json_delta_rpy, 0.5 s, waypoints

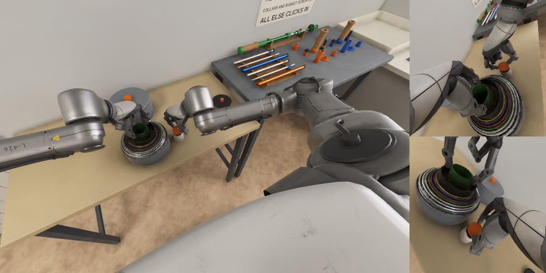R 550 -137 63, -1 0 -100, 90 44 -1, 19, tips 16 26 122, 18 75 124, 7 48 69, -11 46 61. L 567 -3 130, -1 -1 -100, -69 72 0, 53, tips 13 -15 134, 26 -85 135, 7 -85 136, -11 -46 60. Base. Camera 119 -35 625, 50 -27 -82, -47 -88 0

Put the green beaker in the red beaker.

{"right": {"position": {"x": -1.8, "y": 0.9, "z": -10.0}, "rotation": {"roll": 0.3, "pitch": 0.9, "yaw": 0.0}, "grip": 0.04, "thumb": {"thumb_x": 0.0, "thumb_y": 5.2, "thumb_z": -1.6}, "index": {"index_x": 0.8, "index_y": -5.9, "index_z": -1.9}, "middle": {"middle_x": 0.0, "middle_y": -0.3, "middle_z": -0.2}, "ring": {"ring_x": 0.0, "ring_y": -0.2, "ring_z": 0.4}}, "left": {"position": {"x": 0.1, "y": -0.7, "z": -0.7}, "rotation": {"roll": 0.2, "pitch": 0.0, "yaw": 0.0}, "grip": 0.58, "thumb": {"thumb_x": -0.3, "thumb_y": 4.5, "thumb_z": 0.1}, "index": {"index_x": 0.2, "index_y": -4.1, "index_z": -0.1}, "middle": {"middle_x": 0.0, "middle_y": -4.3, "middle_z": 0.1}, "ring": {"ring_x": 0.0, "ring_y": -0.1, "ring_z": 0.0}}, "base": {"forward": 0.0, "left": -0.5, "turn_left": 0.0}}
